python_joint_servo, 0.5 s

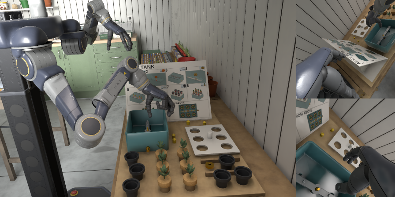R joints 31 49 -71 108 19 -97 45, 490 -102 134, 0 -11 -99, 100 6 0, 62, tips 14 9 125, 24 85 125, 6 85 125, -10 40 66, -21 40 59. L joints 87 95 -36 129 114 -93 29, 300 227 362, 0 0 -100, -92 40 0, 96, tips 15 12 123, 21 -106 124, 4 -106 125, -13 -107 122, -28 -104 102. Torso joints 560. Base. Camera 477 -1002 560, -3 93 -37, 100 1 -6
right.servo_j([0.546, 0.860, -1.240, 1.891, 0.333, -1.694, 0.792])
right.gripper.move(0.062)
right.move_thumb(0.014, 0.009, 0.125)
right.move_index(0.024, 0.085, 0.125)
right.move_middle(0.006, 0.085, 0.125)
right.move_ring(-0.010, 0.040, 0.066)
right.move_little(-0.021, 0.040, 0.059)
left.servo_j([1.521, 1.650, -0.622, 2.260, 1.989, -1.631, 0.507])
left.gripper.move(0.096)
left.move_thumb(0.015, 0.012, 0.123)
left.move_index(0.021, -0.106, 0.124)
left.move_middle(0.004, -0.106, 0.125)
left.move_ring(-0.013, -0.107, 0.122)
left.move_little(-0.028, -0.104, 0.102)
torso.move(0.560)
base.move(0.000, 0.000, 0.000)

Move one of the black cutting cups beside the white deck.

right.servo_j([0.688, 0.919, -1.124, 1.591, 0.490, -1.400, 0.511])
right.gripper.move(0.064)
right.move_thumb(0.015, 0.007, 0.125)
right.move_index(0.024, 0.087, 0.125)
right.move_middle(0.006, 0.086, 0.125)
right.move_ring(-0.010, 0.041, 0.065)
right.move_little(-0.021, 0.040, 0.058)
left.servo_j([1.521, 1.649, -0.623, 2.261, 1.988, -1.631, 0.506])
